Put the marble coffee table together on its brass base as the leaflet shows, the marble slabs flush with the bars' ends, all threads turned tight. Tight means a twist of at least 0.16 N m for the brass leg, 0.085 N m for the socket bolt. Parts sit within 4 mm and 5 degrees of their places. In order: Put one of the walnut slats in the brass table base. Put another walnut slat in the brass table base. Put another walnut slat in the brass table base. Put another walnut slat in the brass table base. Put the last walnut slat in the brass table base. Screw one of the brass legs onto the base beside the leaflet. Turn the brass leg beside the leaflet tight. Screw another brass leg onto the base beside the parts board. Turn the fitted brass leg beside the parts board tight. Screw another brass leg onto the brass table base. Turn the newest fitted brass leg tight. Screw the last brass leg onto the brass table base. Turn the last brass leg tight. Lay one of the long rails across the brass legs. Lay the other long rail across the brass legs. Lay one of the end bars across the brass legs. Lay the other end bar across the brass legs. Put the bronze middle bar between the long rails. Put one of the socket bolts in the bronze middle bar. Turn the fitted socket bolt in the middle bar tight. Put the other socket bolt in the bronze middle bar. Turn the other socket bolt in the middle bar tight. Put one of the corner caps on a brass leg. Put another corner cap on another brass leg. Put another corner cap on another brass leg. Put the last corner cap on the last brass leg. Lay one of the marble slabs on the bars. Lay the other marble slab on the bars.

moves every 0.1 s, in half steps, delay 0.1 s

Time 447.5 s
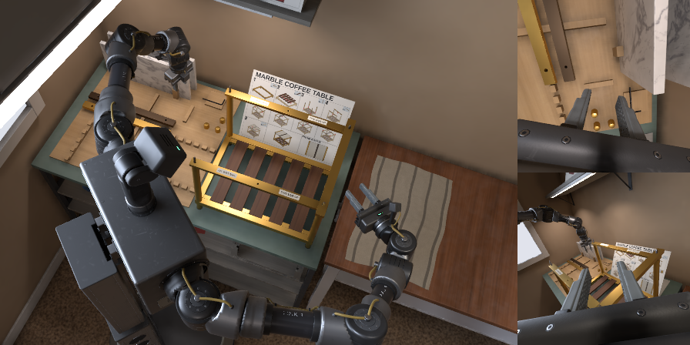C561 R588834423452514587588501548039e575803313 L440919579496599511565494576038e411813535

L394544476492480498500
L398542477495482496500
L395542474495482496500
L398540472495482496500
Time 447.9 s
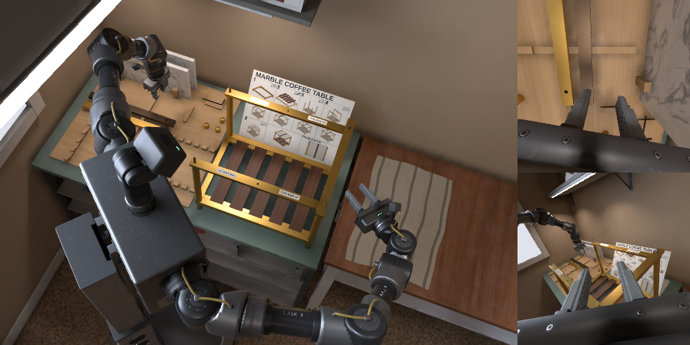C561 R588834423452514587587501548039e575803313 L416930574497600506553497585038e395816532

L394538469494482498500
L394536469495482496500
L396536470495482496500
L400536471497482497500
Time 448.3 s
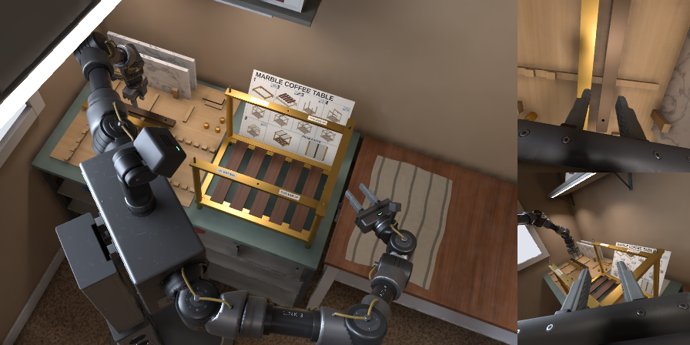C561 R588834423452514587587501548039e575803313 L395937568499600502541499591038e386818529

L427542479499486497500
L455546488
L485534495498498499500
hold
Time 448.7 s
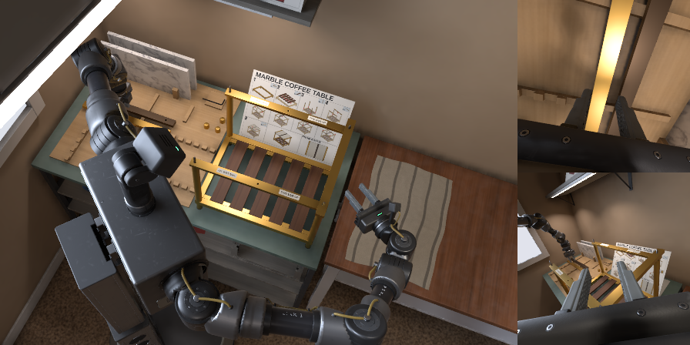C561 R587834423452514587588501548039e575803313 L384946565500600500535500594038e385823528

hold
L500498500
hold
L500508500
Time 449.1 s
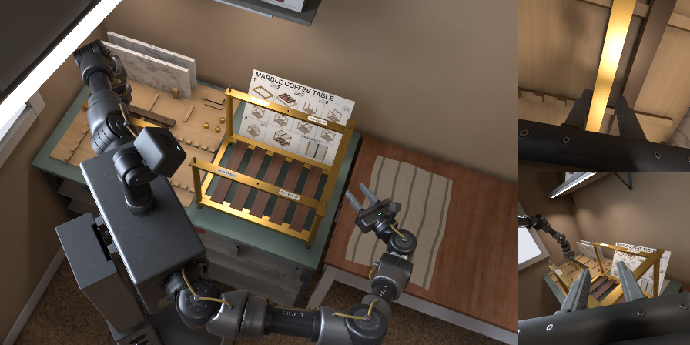C561 R588834423452514587588501548039e575803313 L384946565500600500535500594038e386823528

L500526500
L501546498
L499558497
L499556497
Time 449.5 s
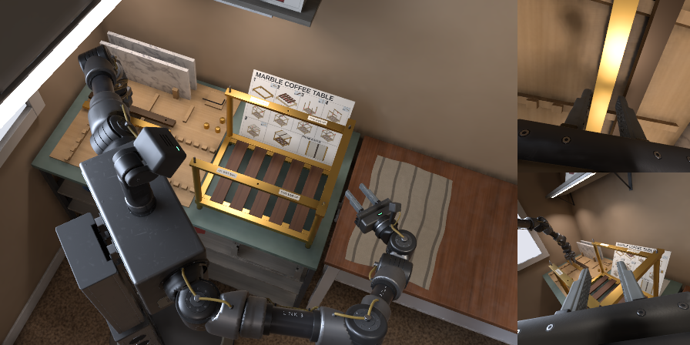C561 R588834423452514587588501548039e575803313 L384952565500600500535500594038e388828527

L498546499503500499500
L500528500
hold
L500502500
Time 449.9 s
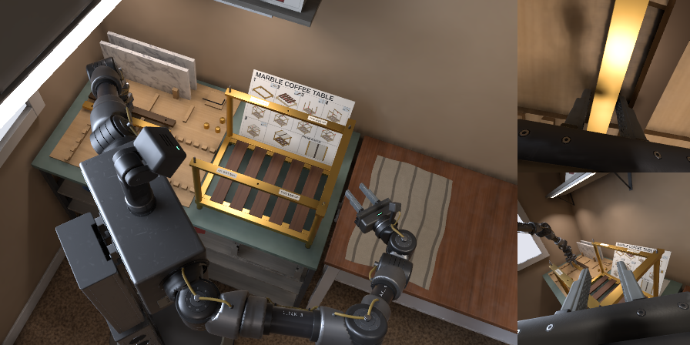C561 R588834423452514587588501548039e575803313 L384960565500600501535499594038e392839525

hold
L500500500500500500462
hold
hold
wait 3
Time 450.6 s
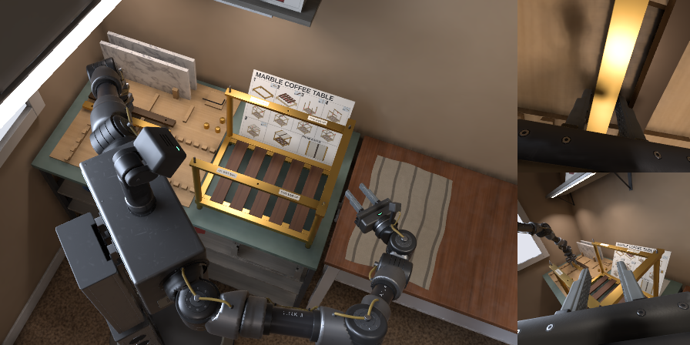C561 R588834423452514587588501548039e575803313 L384960565500600501535499594030e392839525

hold
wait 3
L500476500
L503448499500502500500
L510416501500506500500e474408523
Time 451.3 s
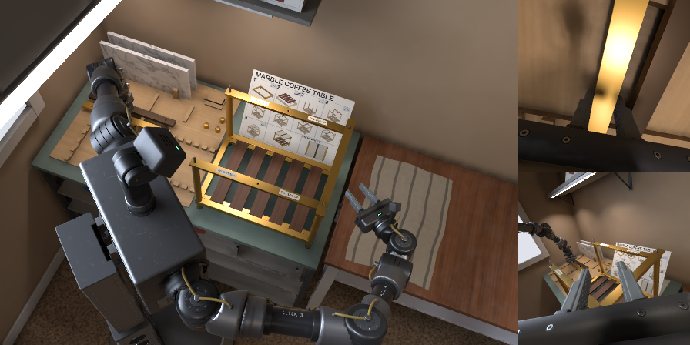C561 R588834423452514587588501548039e575803313 L384959565500600501535499594030e391837525

L525404493496510501500
L550418488494520500500
L570446482489530501500
L582464479489536501500
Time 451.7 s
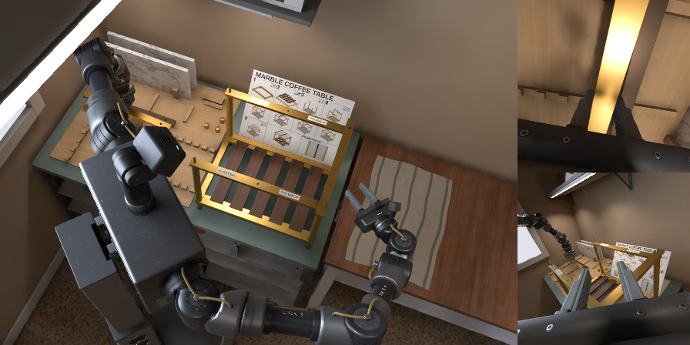C561 R587834423452514587587501548039e575803313 L389943564499600499542501591030e386820529

L584466480489538501500
L580462477492538500500
L580456472492538500500
L575450467492536500500
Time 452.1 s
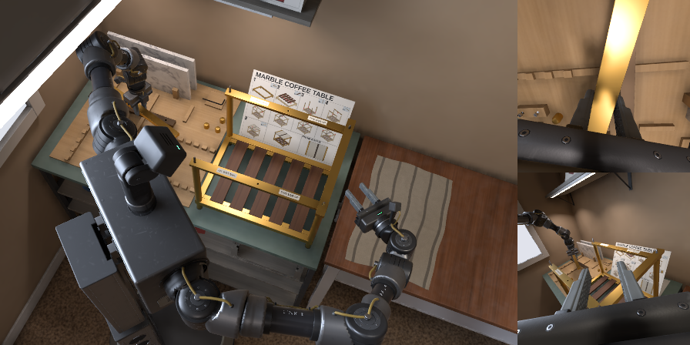C561 R588834423452514587587501548039e575803313 L407935559497600492568508573030e390815531

L576446465492536498500
L576444463494536498500
L573442460494536498500
L572436457495536496500
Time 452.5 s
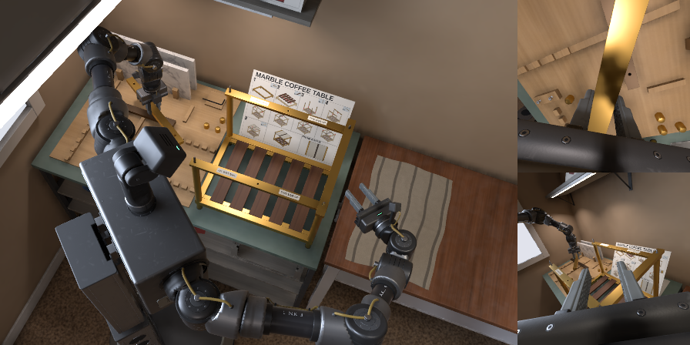C561 R588834423452514587587501548039e575803313 L422925552495599489584510553030e392812532

L569432454495538494500
L565428451497538495500
L565426447497538495500
L565422447500536494500e511476505
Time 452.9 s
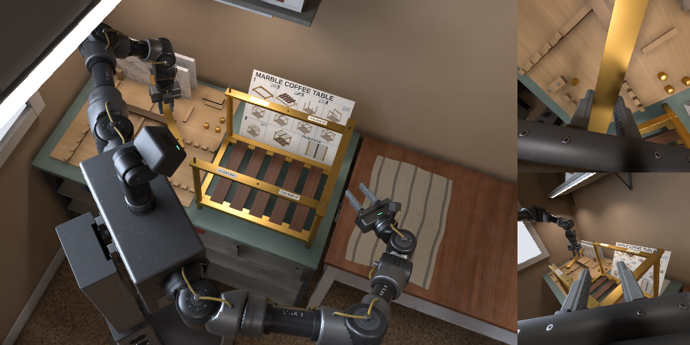C561 R588834423452514587587501548039e575803313 L435911543495599489596508528030e392808532

L565424447500534494500e517472507
L563422444500534494500
L561422444499532496500
L561420444501530496500
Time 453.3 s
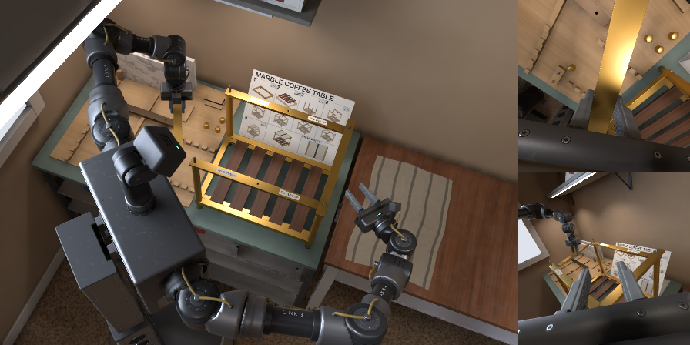C561 R588834423452514587587501548039e575803313 L447898533496599490600505507030e395804533

Re500502500 L561420444502528494500e546462508
L561422444504528495500e553446506
L563422446503526497500e561436504
L565424445505522497500e573432500
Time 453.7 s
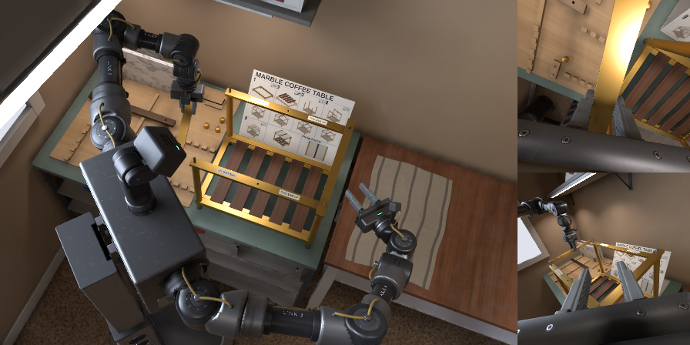C561 R588834423452514587587501548039e575803313 L460881521498600494599501484030e407793534

L568426444505520497500e577426495
L570432442505518497500e581422488
L570440444505516497500e585432482
L555472458505512497500
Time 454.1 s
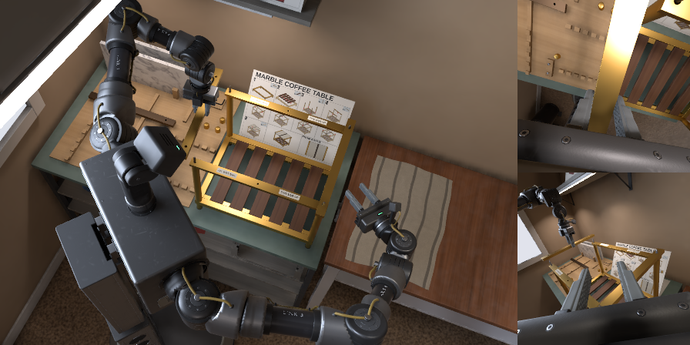C561 R588834423452514587587501548039e575803313 L472868511499600497596500471030e419782533

L535502473503508497500
L516514488501504498500
hold
hold
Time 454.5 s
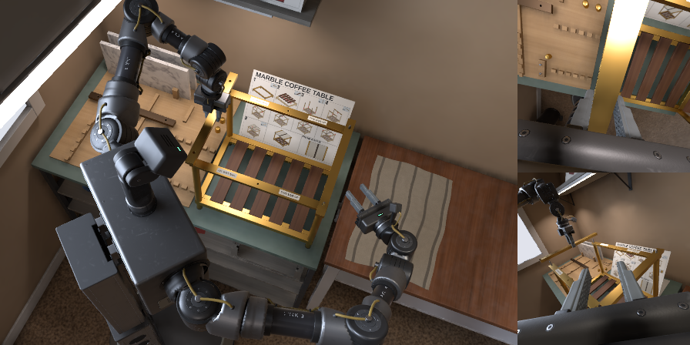C561 R588834422452514587588501548039e575803313 L481866505500600500594500466030e429778531

hold
hold
hold
hold
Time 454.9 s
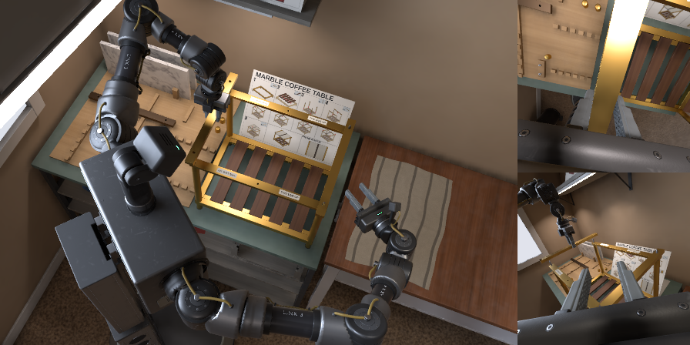C561 R588834423452514587587501548039e575803313 L480867505500600500594500465030e429778532

L500496500
hold
hold
hold
